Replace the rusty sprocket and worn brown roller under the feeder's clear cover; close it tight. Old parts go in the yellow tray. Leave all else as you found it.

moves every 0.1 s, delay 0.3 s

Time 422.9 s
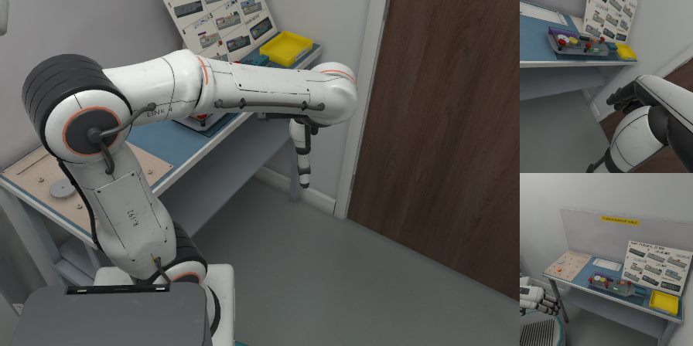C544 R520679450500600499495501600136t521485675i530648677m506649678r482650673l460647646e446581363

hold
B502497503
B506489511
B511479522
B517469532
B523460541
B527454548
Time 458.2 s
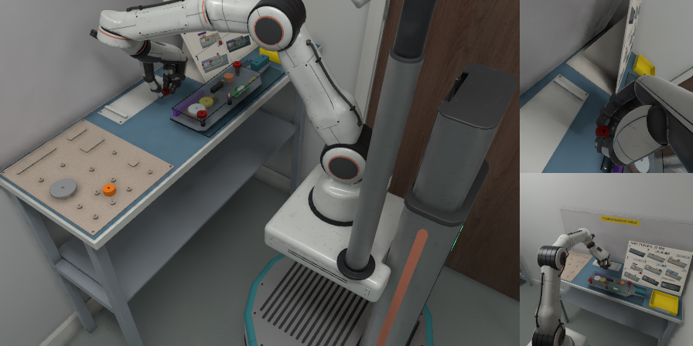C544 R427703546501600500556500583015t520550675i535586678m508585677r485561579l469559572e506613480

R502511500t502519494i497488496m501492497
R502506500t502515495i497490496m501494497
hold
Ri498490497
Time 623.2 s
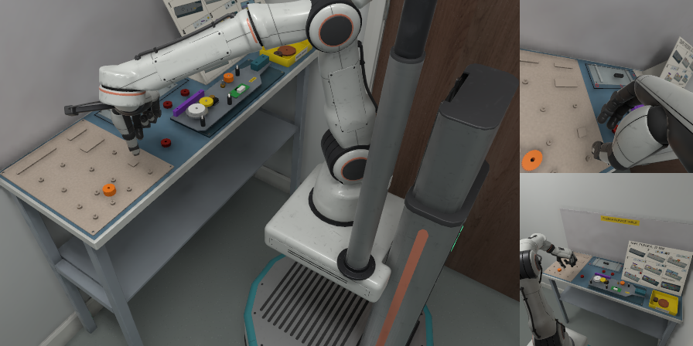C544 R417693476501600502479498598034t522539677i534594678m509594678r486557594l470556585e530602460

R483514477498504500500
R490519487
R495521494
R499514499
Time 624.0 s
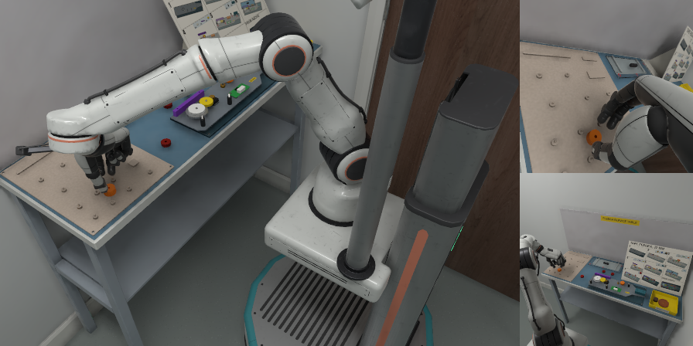C544 R404703456501600501489499599034t522539677i534594678m509594678r486557594l470556585e508611451

hold
R502500502
hold
R502499501
hold
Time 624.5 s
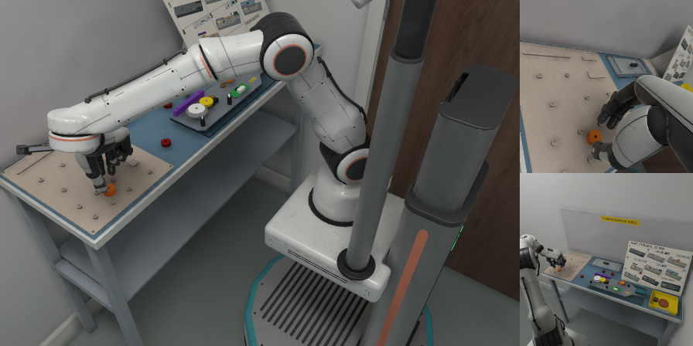C544 R404703456501600501489499599034t522539677i534594678m509594678r486557594l470556585e508611451

hold
R501506500
R501513500500501500500
R501516500
R501514500
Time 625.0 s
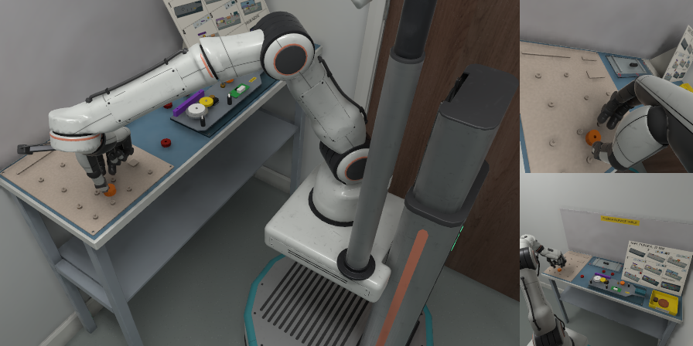C544 R404703456501600501489500599034t522539677i534594678m509594678r486557594l470556585e508611451

R501512501
R501509501
hold
R501500500
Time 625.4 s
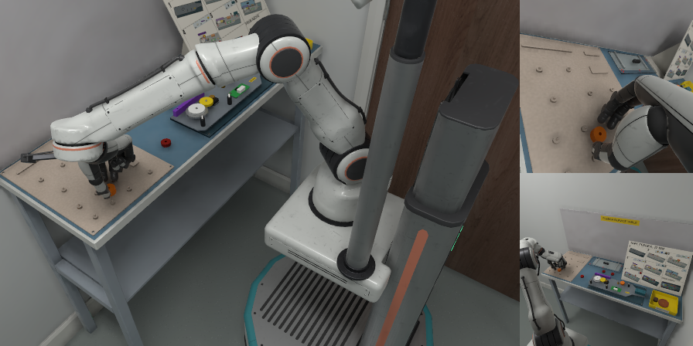C544 R404709456501600501490499599034t522539677i534594678m509594678r486557594l470556585e506612451

Rt499499500
hold
Rt499502500i500498500m500497500
Rt499508500i500492500m500492500
Rt500503500i500499500m500499500
Rt501513497i499494499m500495498r500501497l500500498
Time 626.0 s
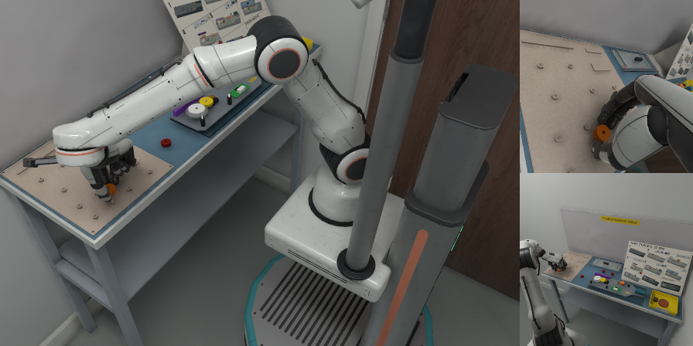C544 R404712456501600501490499599033t522540677i534594678m509594678r486557594l470556585e506613450

Rt502523493i498490497m500490496r500500496l501500496
Rt503531489i498484495m499484494r500500496
Ri498484495r500500496l501501496
R502496500r500500496l501501496
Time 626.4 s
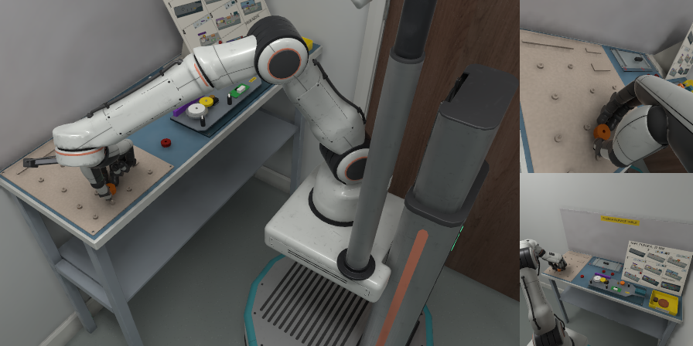C544 R404712456501600501490500599022t521547676i534590678m509590677r486557593l470556584e506613450

R502493500i497484495r500501496
R501489500r500501496l500501497
R501485501r500501496l500501497
R501477501
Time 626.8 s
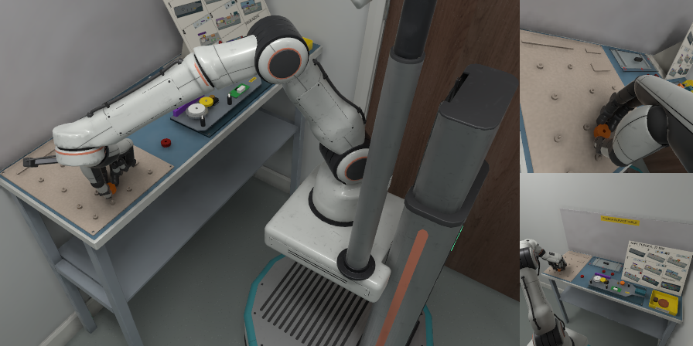C544 R404711456501600501490499599018t522548676i534588678m508588677r486557587l470557578e506613450

R502470501r500501496l500501497
R504468505500498500500
R507470511500497500500
R512477519500495500500r499502498l500501499
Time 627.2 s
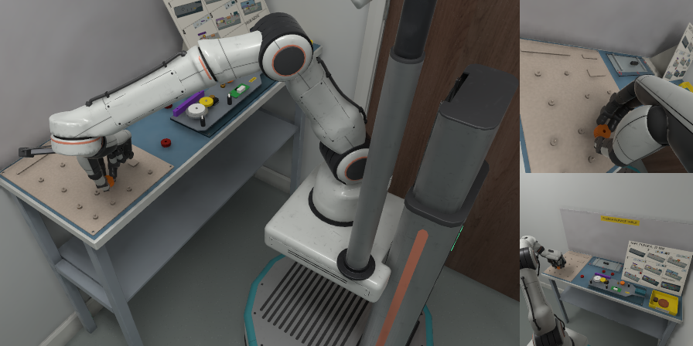C544 R404703456501600501490500599018t521548676i534588678m508588677r486558583l470558575e508611451

R517487525500494500500
R521494533500492500500
R524497538500490500500
R527499541500489500500
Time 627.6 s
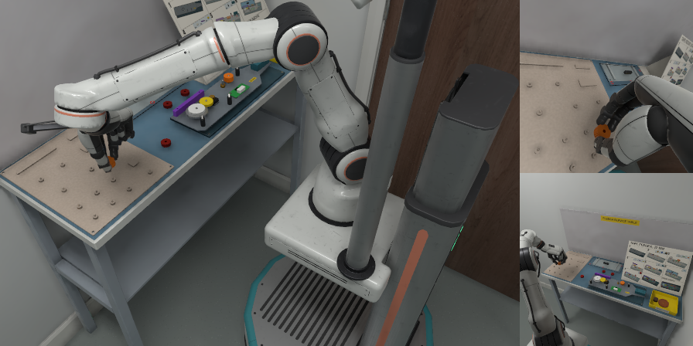C544 R407692462501600500484500599018t521548676i534588678m508588677r486559580l469559573e514608454

R527499542501489500500
R527499543501489500500
R527499543501490500500
R528499543501490500500
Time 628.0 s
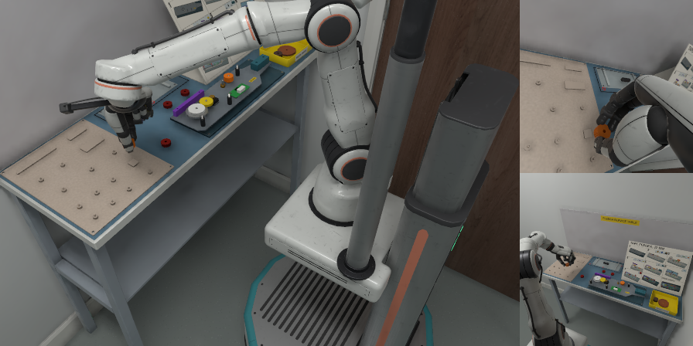C544 R417692479501600500469501595018t521548676i534588678m508588677r485560580l469559573e529602461

R528499543501489501500
R527498542501489501500
R527498543501489500500
R527499542501490500500
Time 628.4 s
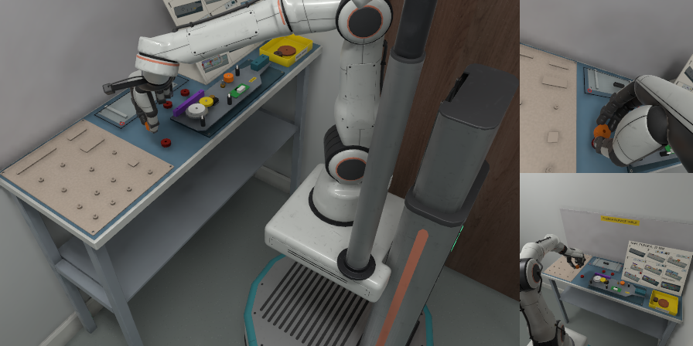C544 R428692498502600500453501588018t521548676i534588678m508588677r485560580l469559573e545599464

R528499543501490500500
R528499544501490500500
R527499543501490501500
R526499541501490500500
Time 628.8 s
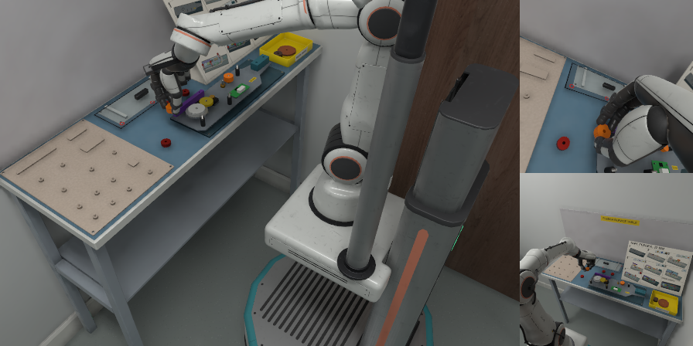C544 R440692516501600500439501579018t521548676i534588678m508588677r485560580l469559573e556599462

R525499540501490500500
R524499539501490500500
R524500539501490500500
R525500540501490500500
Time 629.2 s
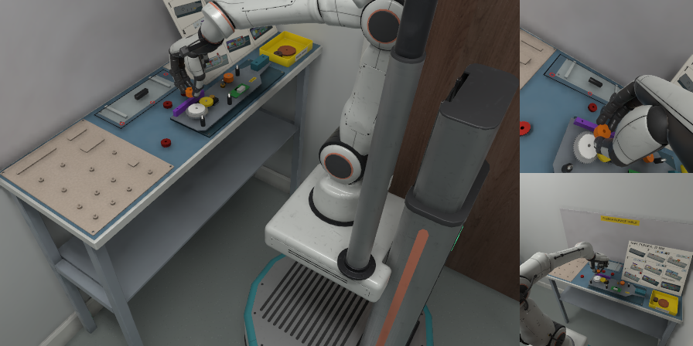C544 R450692534501600499427501568018t521548676i534588678m508588677r485560580l469559573e559600458

R525500540501490500500
R523501537501491499500
R521502532501492499500
R516507524501494500500
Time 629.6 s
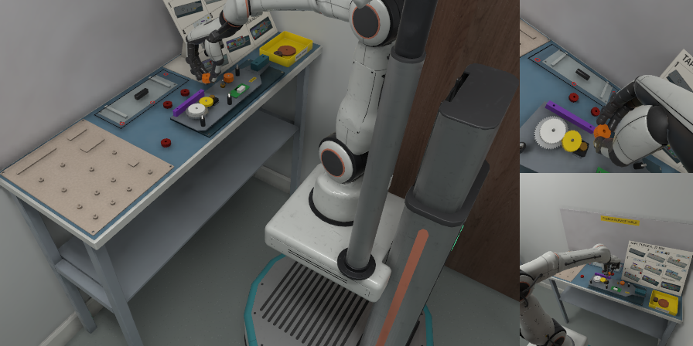C544 R460692552500600499417501556018t521548676i534588678m508588677r485560580l469559573e554599460

R510514516501496500500
R505519508t502528490r500501499
R503518503501499499500
R501512500
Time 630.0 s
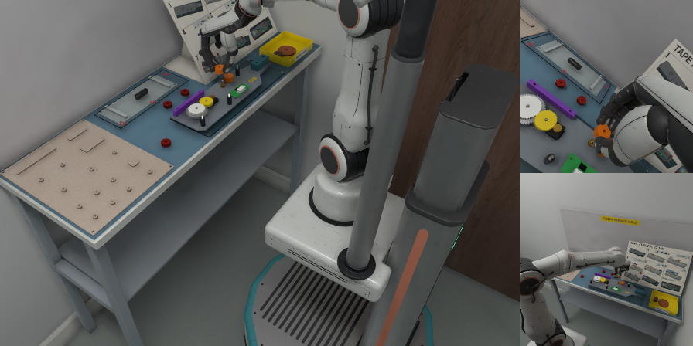C544 R468694564500600500412500547018t521548676i534588678m508588677r485560580l469559573e549599467

hold
hold
R501499499
hold
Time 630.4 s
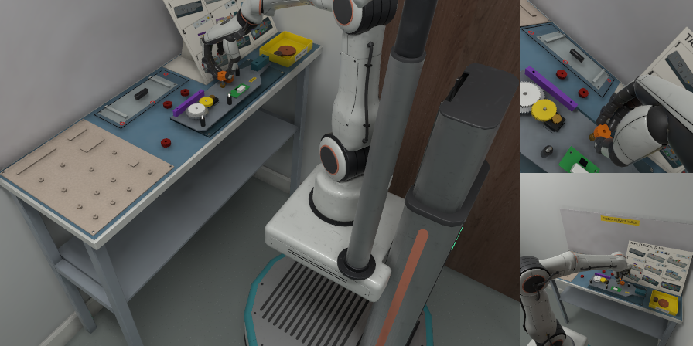C544 R468701566501600500411501545018t521548676i534588678m508588677r486561579l469559573e547599471

hold
R500500498
hold
hold
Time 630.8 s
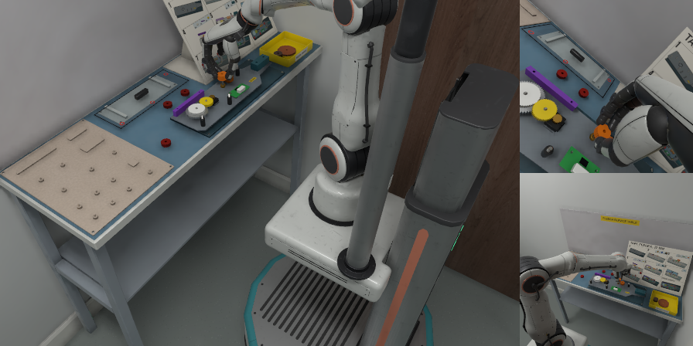C544 R468701566501600501411501545018t521548676i534588678m508588677r486561579l469559573e547599471

R500499500499499501500
hold
R501500500500500500500
R501501499
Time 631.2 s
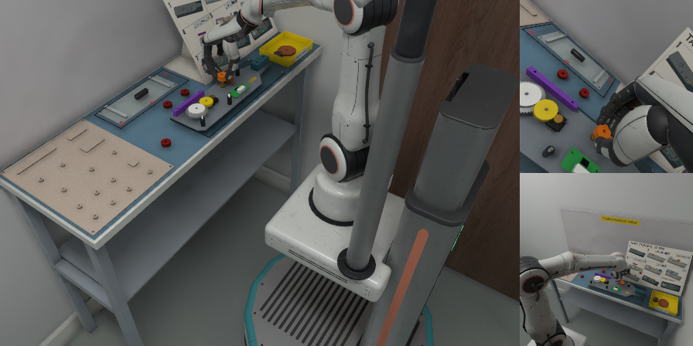C544 R468701565501600500411501545018t521548676i534588678m508588677r486561579l469559573e547599470

R501503499
R501504500
R501504500
R500504500
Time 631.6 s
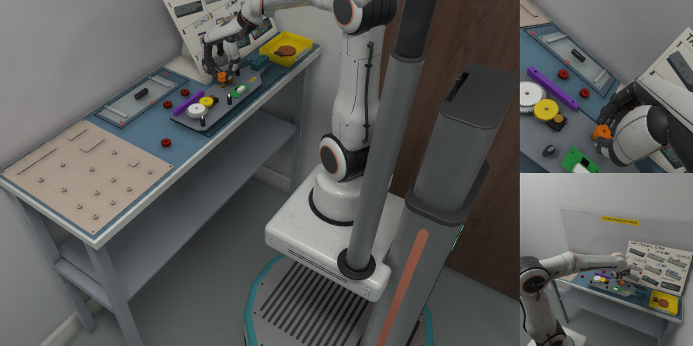C544 R468701565501600500411501545018t521548676i534588678m508588677r486561579l469559573e547599471

R500504500
R501504499
R501504499
R500505500
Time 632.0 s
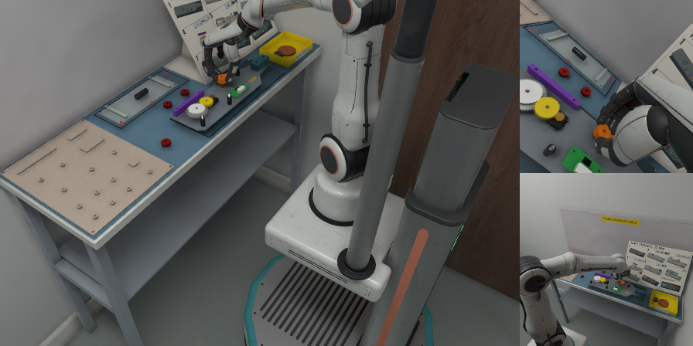C544 R468703565501600500411501545018t521548676i534588678m508588677r486561579l469559573e546600472

R500505500
Ri497484494
hold
hold
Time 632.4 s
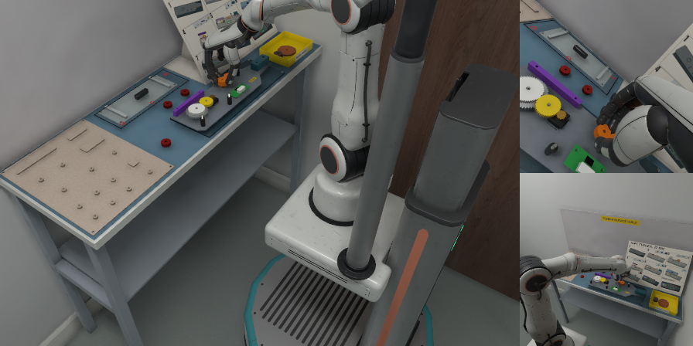C544 R468706565501600500411501545018t521548676i534588678m508588677r486561579l469559573e546600472

Rt502520493i498489496m500491496
Rt501506498i499497499m500497499
Rt500499500i500501500m500501500
Rt500499500i500501500m500501500
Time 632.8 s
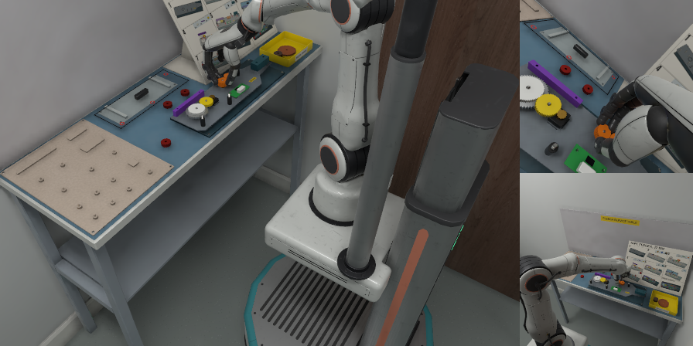C544 R468706565501600500411501545018t521548676i534587677m508588677r486561579l469559573e546600472

Rt500499500i500502500m500502500
Rt500498500i500502500m500502500
Rt500497500i500504500m500504500
hold
